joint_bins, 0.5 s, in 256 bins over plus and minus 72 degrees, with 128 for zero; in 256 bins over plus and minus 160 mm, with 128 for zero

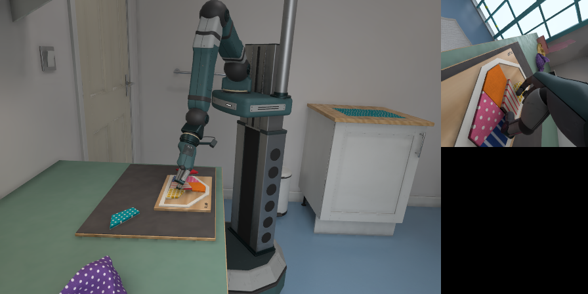R joints -40 52 115 -27 -30, 466 337 26, 29 -15 -95, 44 90 -1, 27, tips 16 18 107, 16 76 108, 7 45 63. Torso joints 702. Base. Camera 788 1168 434, -47 -83 -29, -88 48 5

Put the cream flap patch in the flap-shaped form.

128 128 129 126 124 70 126 116 132 126 142 133 128 128 128 128 128 128 128
